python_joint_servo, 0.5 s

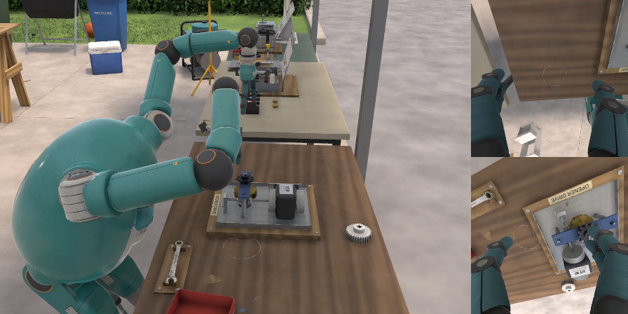R joints 133 30 -58 98 108 -107 23, 368 73 189, 0 0 -100, 17 98 0, 113, tips 0 -66 146, 12 64 147, -12 64 147. L joints 73 134 -33 99 -53 100 -85, 349 499 237, 0 0 -100, 0 -100 0, 126, tips 0 75 145, 12 -74 147, -12 -74 147. Torso joints 351. Base. Camera 651 -1141 829, -19 88 -44, 98 21 0
right.servo_j([2.320, 0.517, -1.013, 1.709, 1.892, -1.863, 0.396])
right.gripper.move(0.113)
right.move_thumb(0.000, -0.066, 0.146)
right.move_index(0.012, 0.064, 0.147)
right.move_middle(-0.012, 0.064, 0.147)
left.servo_j([1.269, 2.340, -0.575, 1.734, -0.931, 1.740, -1.478])
left.gripper.move(0.126)
left.move_thumb(0.000, 0.075, 0.145)
left.move_index(0.012, -0.074, 0.147)
left.move_middle(-0.012, -0.074, 0.147)
torso.move(0.351)
base.move(0.000, 0.000, 0.000)

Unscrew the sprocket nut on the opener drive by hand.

right.servo_j([2.460, 0.491, -1.198, 1.572, 1.964, -1.728, 1.127])
right.gripper.move(0.080)
right.move_thumb(0.000, -0.053, 0.145)
right.move_index(0.012, 0.042, 0.144)
right.move_middle(-0.012, 0.042, 0.144)
left.servo_j([1.270, 2.341, -0.576, 1.735, -0.931, 1.739, -1.477])
